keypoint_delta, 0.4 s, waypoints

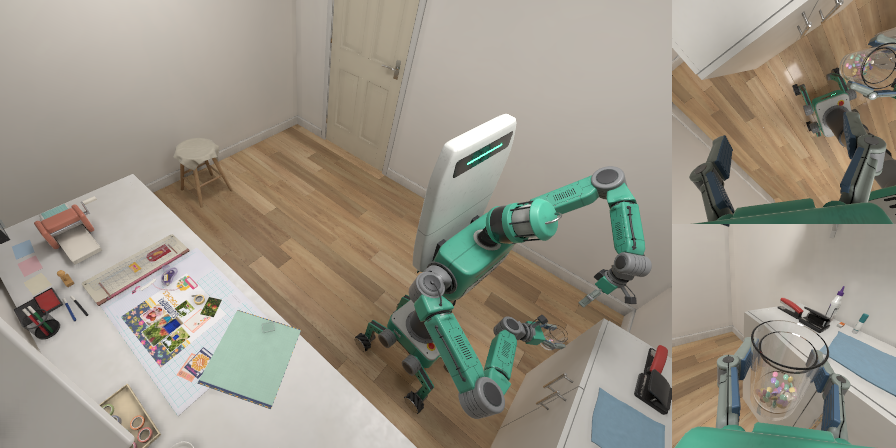R 939 1180 559, 99 17 -2, -2 0 -100, 64. L 1061 1064 665, 0 100 0, -87 0 -49, 116. Base. Camera 2104, 5 73 68, 100 -7 0

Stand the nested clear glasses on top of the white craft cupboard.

R500500500500499487500499514 L500500500496500498504500503 B563532523
